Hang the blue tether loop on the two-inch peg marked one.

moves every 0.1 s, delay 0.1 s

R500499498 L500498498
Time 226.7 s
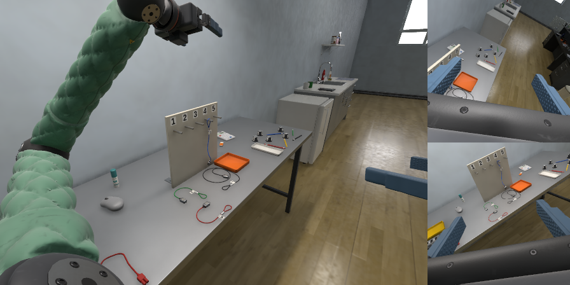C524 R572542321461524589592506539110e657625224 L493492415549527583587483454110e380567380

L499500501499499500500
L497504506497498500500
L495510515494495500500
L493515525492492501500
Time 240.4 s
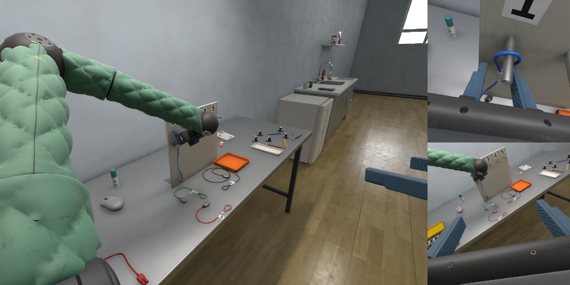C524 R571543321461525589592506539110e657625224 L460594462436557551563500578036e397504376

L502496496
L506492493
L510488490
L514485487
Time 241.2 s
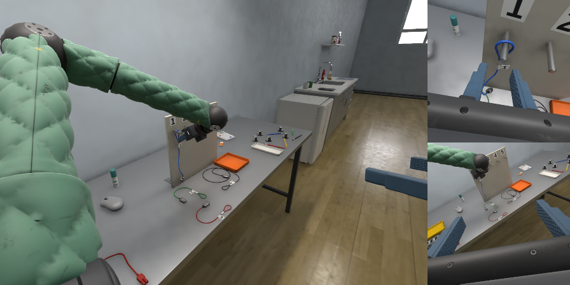C524 R571543321461525589592506539110e657625224 L470584454436557551563500578036e401498375

L523469480500500500529
L522471481
L518475484500500500511
L512482488
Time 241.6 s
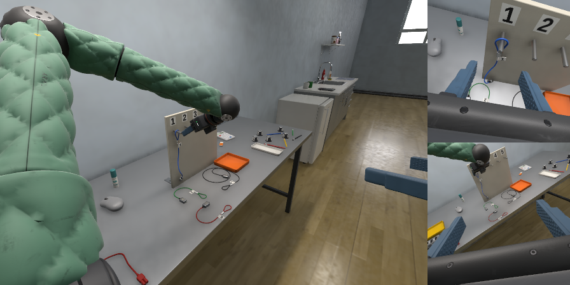C524 R571543321461525589592506539110e657625224 L479572447436557552563500578070e406491373

L506489493
L502495497
hold
hold
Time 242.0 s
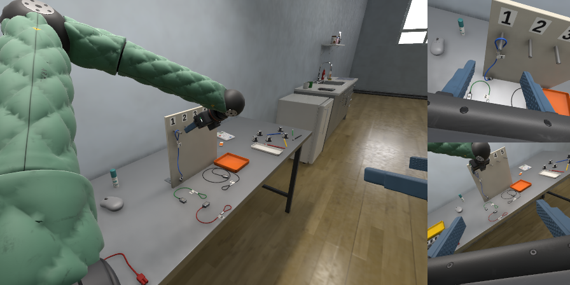C524 R571543321461525589592506539110e657625225 L481570446436557551563500578070e407489373

hold
hold
hold
hold
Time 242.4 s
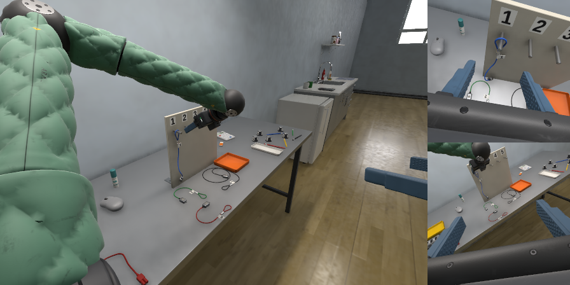C524 R571543321461525589592506539110e657625224 L481570446436557551563500578070e407489373

hold
hold
hold
hold
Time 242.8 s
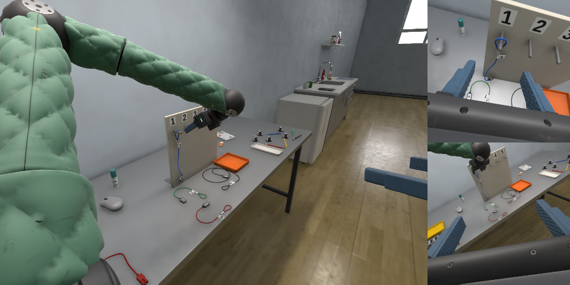C524 R571543321461525589592506539110e657625224 L481570446436557551563500578070e407489373

done
